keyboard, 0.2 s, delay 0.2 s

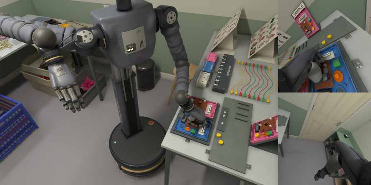R -267 475 504, 0 100 0, 51 0 -86, 96, tips 15 -12 123, 21 106 124, 4 106 125, -13 107 122, -28 104 102. L 265 920 676, -1 100 0, -96 -1 27, 10, tips 18 -28 106, 18 -63 108, 7 -43 67, -10 -41 59, -22 -41 53. Base. Camera 1740, -5 68 73, 100 7 0

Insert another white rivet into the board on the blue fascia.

L> r5 x1 little 0 0 1
